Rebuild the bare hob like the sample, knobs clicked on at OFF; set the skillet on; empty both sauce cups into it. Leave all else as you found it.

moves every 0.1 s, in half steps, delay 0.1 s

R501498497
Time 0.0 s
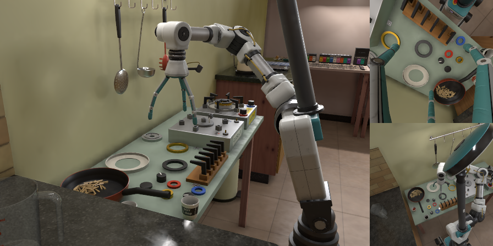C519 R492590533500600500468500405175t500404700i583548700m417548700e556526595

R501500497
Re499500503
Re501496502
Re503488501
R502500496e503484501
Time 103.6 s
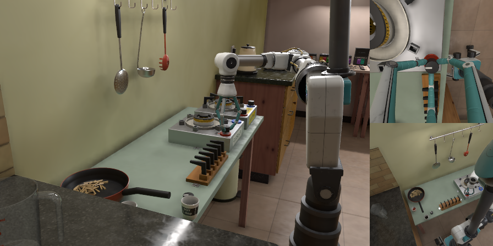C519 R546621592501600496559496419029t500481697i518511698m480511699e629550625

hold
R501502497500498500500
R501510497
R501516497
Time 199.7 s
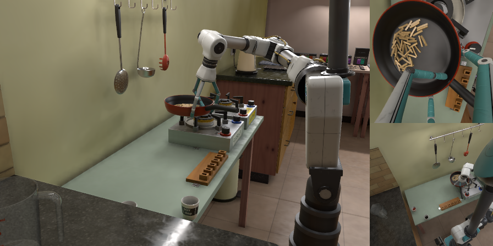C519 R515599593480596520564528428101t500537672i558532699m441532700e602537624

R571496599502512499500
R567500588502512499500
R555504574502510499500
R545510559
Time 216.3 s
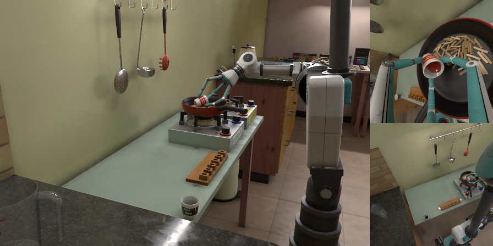C519 R522598621423557473554582519046t500471699i525516699m474515699e663560612

R518480502484502549500
R521476503484500549500i487493496m514493496
R524474504485500550500
R528472506485500550500e515604457
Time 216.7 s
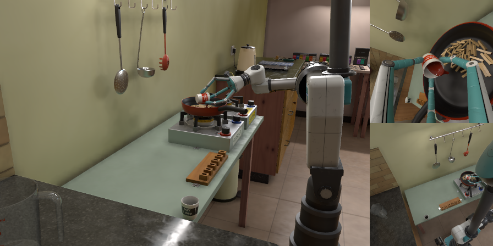C519 R524594622410531469530595510046t500471699i525516699m474515699e671570606

R529472505485500550500e507610455
R530472506484498549500
R529474505484498549500
R527476504484500549500
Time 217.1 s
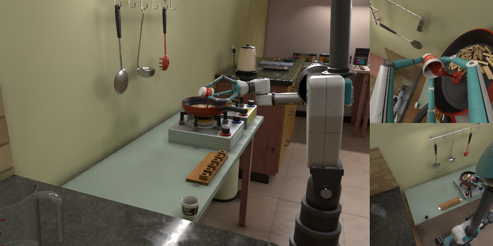C519 R528588624405502468502600501046t500471699i525515699m475515699e673586599

R525476505486500548500e471608455
R521478503487500542500e442640440
R516480502488500536500e417656430
R509488499492500524500e422626443
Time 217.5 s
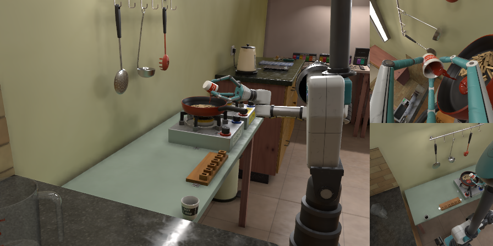C519 R532582625409474468475597493046t500471699i525515699m475515699e669604591

R502494496e449570469
hold
hold
hold
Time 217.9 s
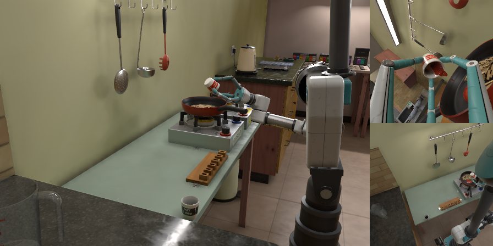C519 R533581625412464469465593489046t500471699i525515699m475515699e660620583

hold
hold
hold
R502496496i487492497
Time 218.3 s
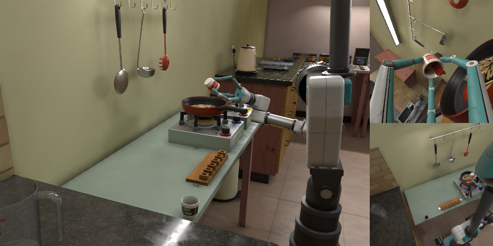C519 R533581625412464469465593489046t500471699i525515699m475515699e660620583

hold
hold
hold
R501496497
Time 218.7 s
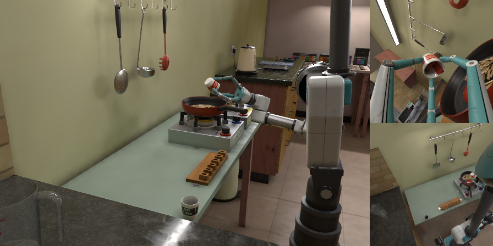C519 R533580625412464469465593489046t500471699i526515699m475515699e660620583

hold
hold
hold
hold
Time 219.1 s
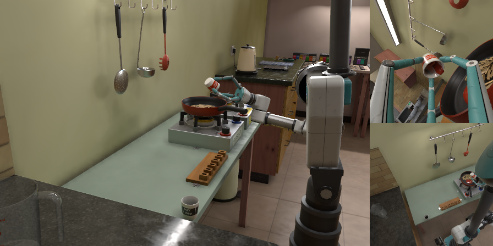C519 R533580625412464470465593489046t500471699i526515699m475515699e660620583

hold
hold
hold
hold
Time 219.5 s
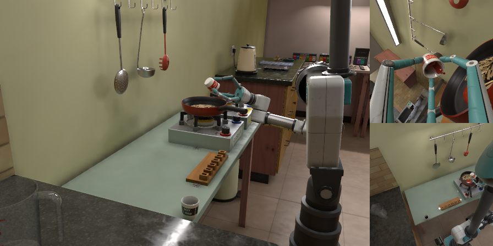C519 R533580625412464470465593489046t500471699i526515699m475515699e660620583

Ri486494497m513492497
hold
hold
hold
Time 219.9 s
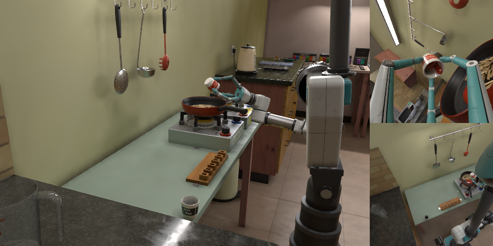C519 R533580625412464469465593489046t500471699i526515699m475515699e660620583

hold
hold
hold
hold
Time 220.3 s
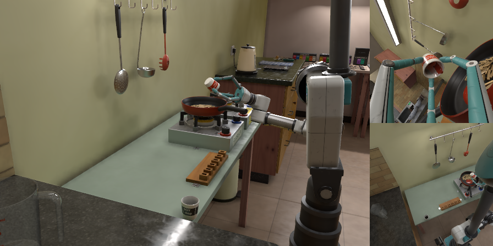C519 R533580625412464469465593489046t500471699i525516699m474515699e660620583

hold
hold
hold
hold
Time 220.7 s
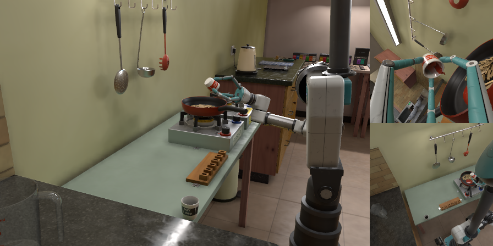C519 R533580625412464469465593489046t500471699i525516699m474515699e660620583

hold
hold
Ri487492496m515493496
hold
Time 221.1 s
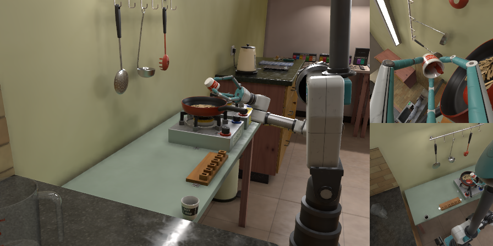C519 R533580625412464470465593489046t500471699i525516699m474515699e660620583

hold
hold
hold
Ri486493496m513492496
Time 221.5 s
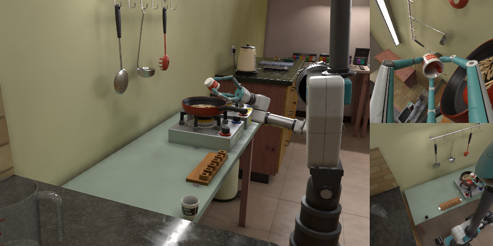C519 R533580625412464470465593489046t500471699i526515699m475516699e660620583

hold
hold
hold
hold
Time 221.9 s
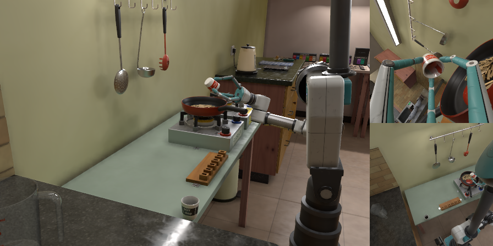C519 R533580625412464470465593489046t500471699i526515699m475515699e660620583

hold
hold
hold
hold
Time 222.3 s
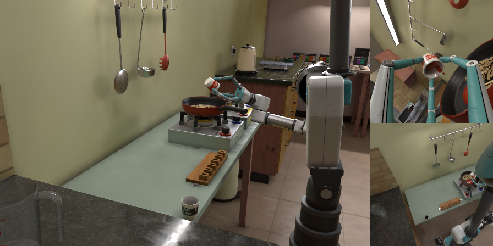C519 R533580625412464470465593489046t500471699i526515699m475515699e660620583

hold
hold
hold
hold
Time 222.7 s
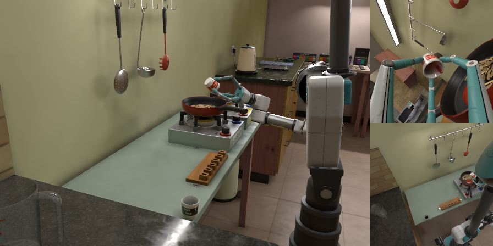C519 R533580625412464470465593489046t500471699i526515699m475515699e660620583

hold
hold
hold
hold
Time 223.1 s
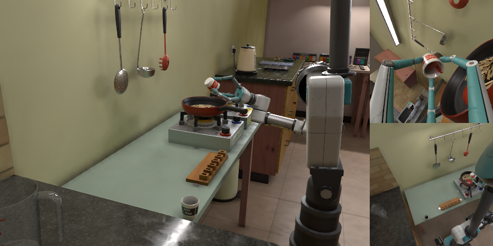C519 R533580625412464469465593489046t500471699i526515699m475515699e660620583

hold
hold
Ri486494497m513492497
hold
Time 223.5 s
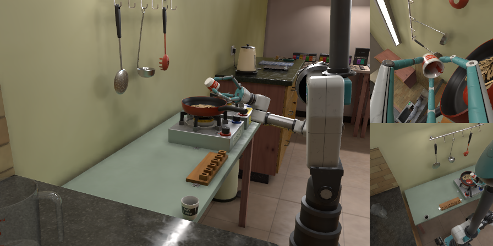C519 R533580625412464469465593489046t500471699i526515699m475515699e660620583

hold
hold
hold
hold
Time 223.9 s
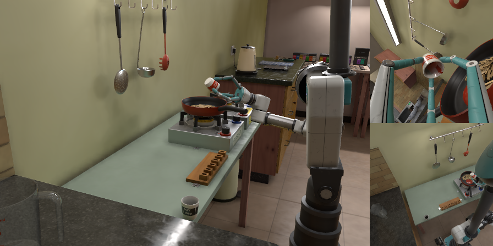C519 R533580625412464470465593489046t500471699i525516699m474515699e660620583

hold
hold
hold
hold
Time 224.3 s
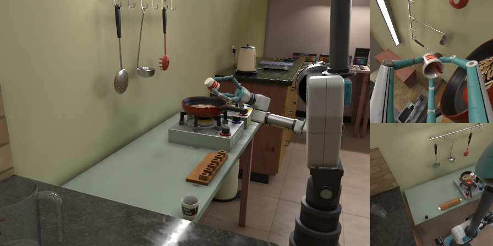C519 R533580625412464470465593489046t500471699i525516699m474515699e660620583

hold
hold
Ri487492496m515493496
hold
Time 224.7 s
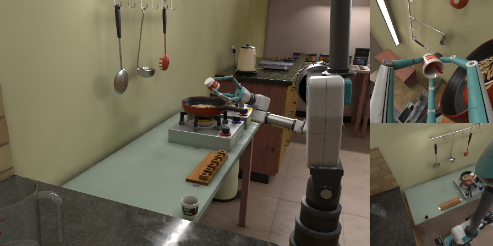C519 R533580625412464470465593489046t500471699i525516699m474515699e660620583

hold
hold
hold
hold
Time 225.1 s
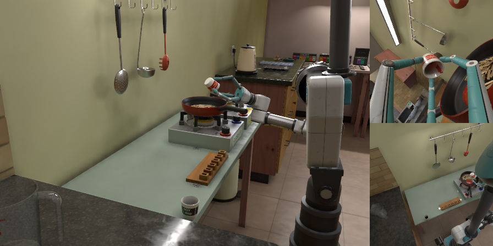C519 R533580625412464470465593489046t500471699i526515699m475515699e660620583

hold
hold
hold
hold
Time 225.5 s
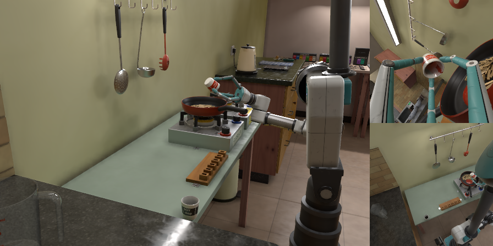C519 R533580625412464470465593489046t500471699i526515699m475515699e660620583

hold
Ri486494497m513492497
hold
hold
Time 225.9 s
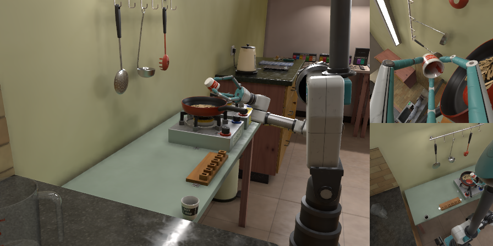C519 R533580625412464470465593489046t500471699i526515699m475515699e660620583

hold
hold
hold
hold
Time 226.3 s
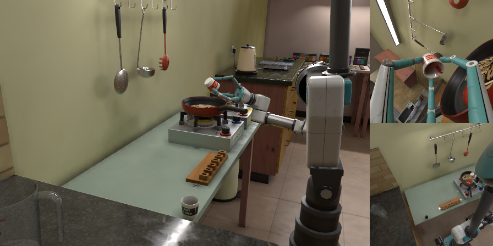C519 R533580625412464469465593489046t500471699i525516699m474515699e660620583

hold
hold
hold
hold
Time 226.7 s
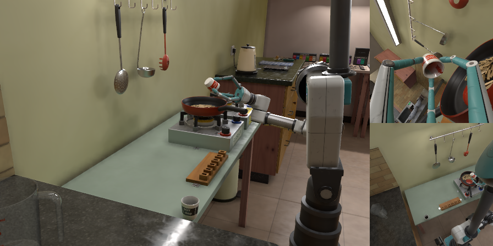C519 R533580625412464469465593489046t500471699i525516699m474515699e660620583

hold
Ri487492496m515493496
hold
hold
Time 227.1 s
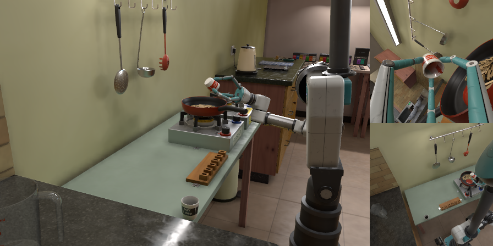C519 R533580625412464470465593489046t500471699i525516699m474515699e660620583

hold
hold
hold
hold
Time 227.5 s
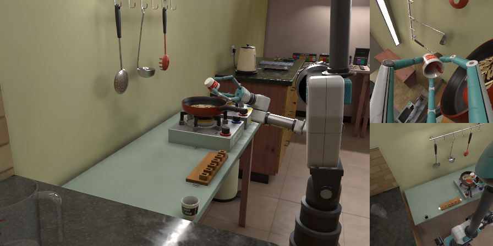C519 R533580625412464470465593489046t500471699i526515699m475516699e660620583

hold
hold
Ri486493496m513492496
hold
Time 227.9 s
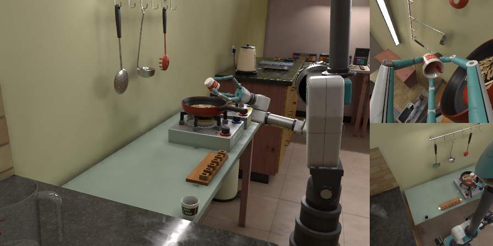C519 R533580625412464470465593489046t500471699i526515699m475516699e660620583

hold
hold
hold
hold
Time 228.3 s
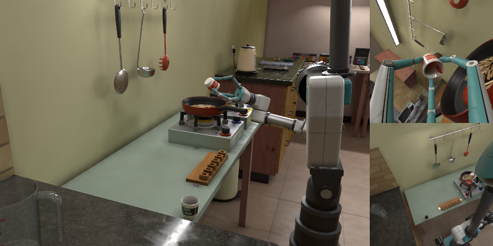C519 R533580625412464470465593489046t500471699i526515699m475515699e660620583

hold
R498502497503500491500e518472517
R494508494506500480500e538440533
R488514493511500466500
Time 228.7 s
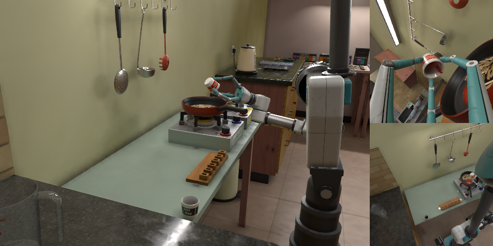C519 R533581625412465469466594490046t500471699i526515699m475515699e660620583

R485518491513500458500
R479518490516500454500
R475520487516500451500
R474520489517500453500
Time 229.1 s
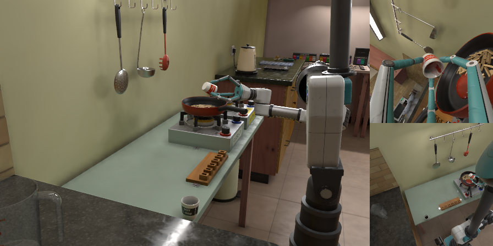C519 R530585625406486468487599496046t500471699i526515699m475515699e668605591

R472520487517500453500
R472520487517500453500
R472518487516500451500
R476518489516500451500
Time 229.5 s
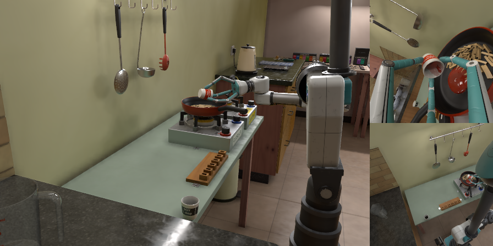C519 R526591623406515468514599505046t500471699i526515699m475515699e671587600

R480518491516500451500
R483516492516500451500
R485512491516500451500e456432543
R485504491516500451500
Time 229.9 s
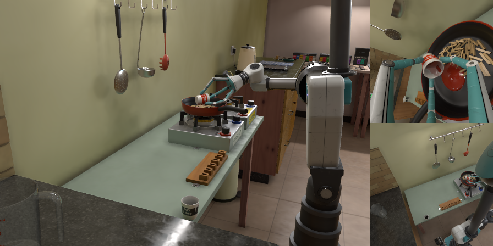C519 R523596622415543470540590514046t500471699i526515699m475515699e667570608

R485498491517500453500
R486488493517500453500
R487484492516500451500
R486480493516502451500
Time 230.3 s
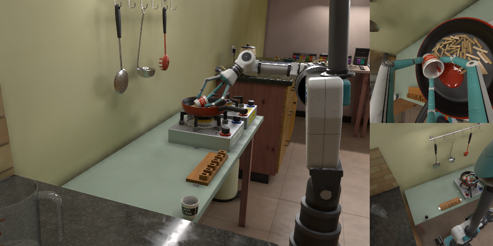C519 R521599621430566475563575522046t500471699i526515699m475515699e658561615

R486480493516502451500
R482478488517502453500
R480472480517500453500e386456531
R467460460516500451500e368446528
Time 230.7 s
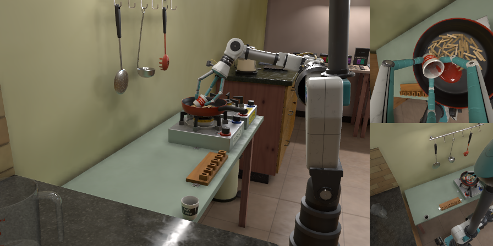C519 R520598621450585483580553527046t500471699i526515699m475515699e642555622

R456448440516500451500
R447440422516502451500
R441440412517504453500
R439446399514510455500e334416476
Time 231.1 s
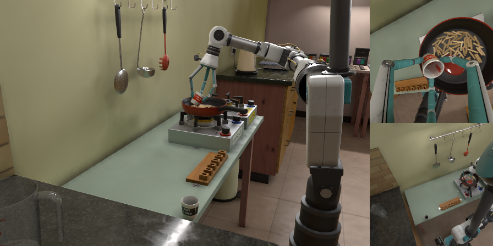C519 R515592614475596490591526531046t500471699i526515699m475515699e618546626

R438460386510518460500e347422466
R444482377503530472500e376438464
R449506371499538484500
R458522372494544494500
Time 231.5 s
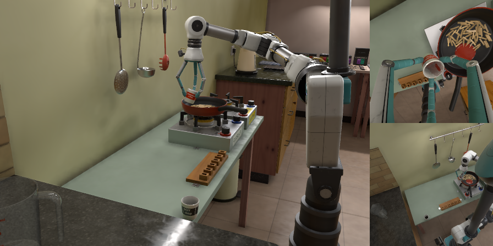C519 R506585597498600498597502523046t500471699i526515699m475515699e591533621

R460532373492548498500
R460534373490550499500
R460536373492550498500e435502473
R460534373492550498500
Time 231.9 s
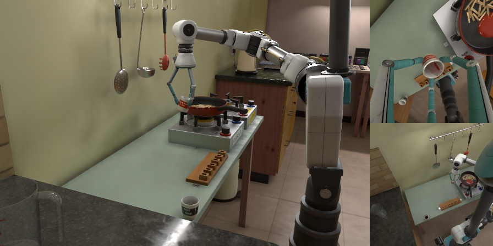C519 R499590576500600494600500497046t500471699i526515699m475515699e579531616

R460534373492550498500
R460534373492550498500
R460536373489550498500
R460534373491550497500
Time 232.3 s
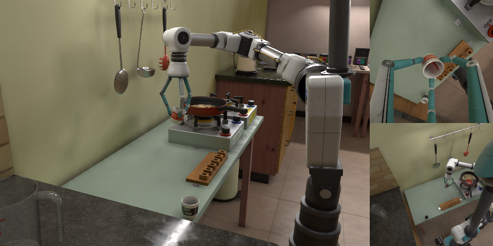C519 R492596555500600490595497469046t500471699i526515699m475515699e566531610

R460536373491550497500
R460534373491548497500
R460536373490548495500
R460534373490548495500
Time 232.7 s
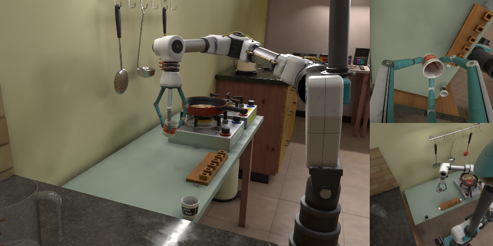C519 R485602534498599485583493444046t500471699i526515699m475515699e554532602

R460534373491550494500
R460534373490550492500
R460534373490550492500i486494497m514492497
R462536375490548492500e438518423
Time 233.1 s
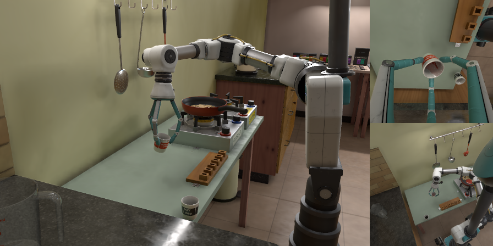C519 R478608513498598481563487424046t500471699i526515699m475515699e542534591

R462536375490548492500e444514422
R462534375490548492500
R460536373489548490500
R460536373489548490500
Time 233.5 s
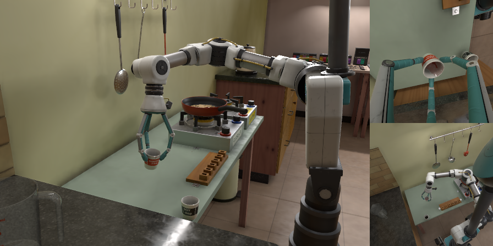C519 R471614492497597476539479410046t500471699i525516699m474515699e531537577

R460536373489548490500
R462534375489548490500
R463536376489546490500
R465544387491542489500
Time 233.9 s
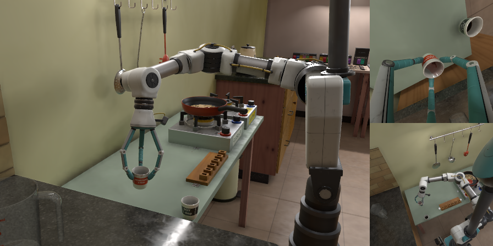C519 R464620471496596472512472405046t500471699i525516699m474515699e523541561

R470552403492536491500
R480560432494526494500i487493497m515493496
R488564460496516498500
R496556483
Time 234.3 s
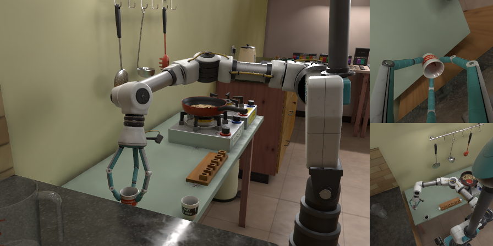C519 R459629454495595468489468406046t500471699i525516699m474515699e519548546

R500544493
R501526497
hold
hold
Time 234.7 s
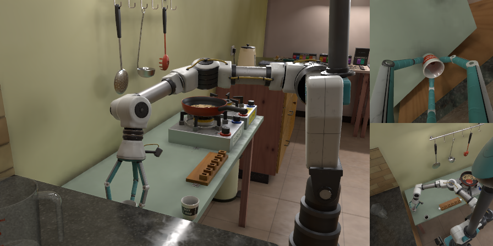C519 R458637452494594467486467407046t500471699i526515699m475516699e518553544

hold
R502500499500500500500
hold
hold
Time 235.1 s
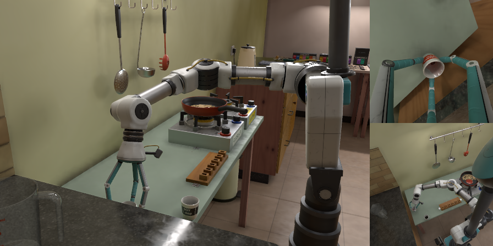C519 R458637452494594467486467407046t500472699i526515699m475516699e518553544

hold
hold
hold
hold
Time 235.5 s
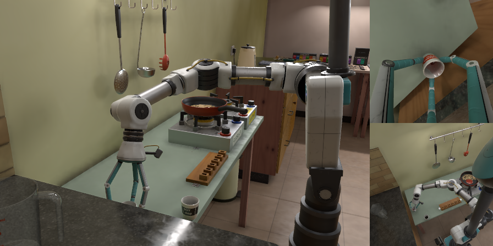C519 R458637452494594467486467407046t500472699i526515699m475516699e518553544

hold
Rm515491496
hold
hold
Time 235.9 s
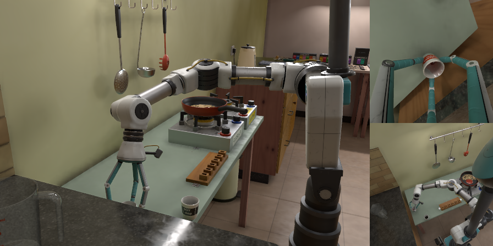C519 R458637452494594467486467407046t500472699i526515699m475516699e518553544

hold
hold
hold
hold
